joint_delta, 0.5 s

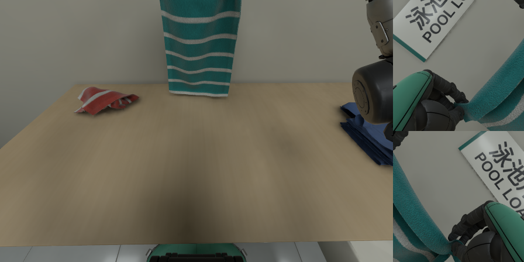R joints 106 19 -39 70 41 -68 2, 735 -112 1248, 64 0 -77, 69 43 58, 0, tips 14 45 122, 24 57 126, 3 61 127, -13 50 122, -27 52 109. L joints 131 32 -86 71 68 -49 22, 736 116 1247, 64 -1 -77, -71 37 -60, 0, tips 16 -53 119, 26 -61 127, 4 -47 122, -12 -48 122, -28 -50 109. Torso joints 160. Base. Head 0 35. Camera 189 0 1197, 66 0 -75, 0 -100 0

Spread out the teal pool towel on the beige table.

R492507501516499498505500t505528485i496481492m502485493r500500500l500500500 L498506499514493499511500t504480488i494526489m500502499r500500500l500500500 B500500500
